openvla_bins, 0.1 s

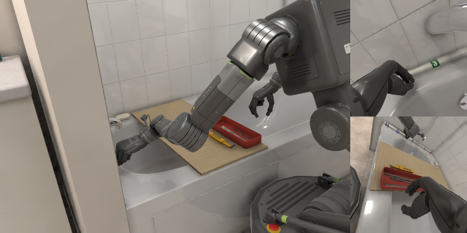R 387 -13 1300, 8 91 40, -100 7 5, 34, tips 15 22 124, 23 71 125, 6 71 125, -10 40 66, -21 40 59. L -224 183 1178, -40 84 37, 78 10 61, 0, tips 15 -40 124, 24 -50 125, 6 -51 124, -10 -41 61, -22 -40 55. Base. Camera 660, -8 -91 -41

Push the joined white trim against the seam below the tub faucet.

128 128 128 128 128 128 92 128 128 128 128 128 128 128 128 128 128 128 128 128 128 128 138 120 122 131 135 124 106 128 135 128 128 121 127 128 122 127 128 128 128 128 129 128 128 128 128
